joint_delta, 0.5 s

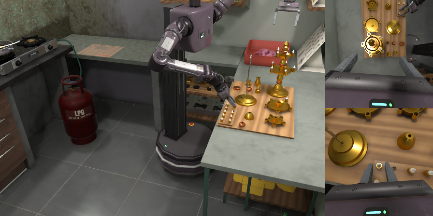R joints 32 71 -66 120 -25 -29 -102, 460 -192 832, 53 30 -79, 49 -87 0, 30. L joints 143 28 -136 71 -73 62 -130, 570 205 1236, 6 -35 -93, -99 -17 0, 110. Torso joints 736. Base. Camera 1108 -1688 1763, -54 67 -51, 79 61 -4

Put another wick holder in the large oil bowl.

R493482493477516501482470
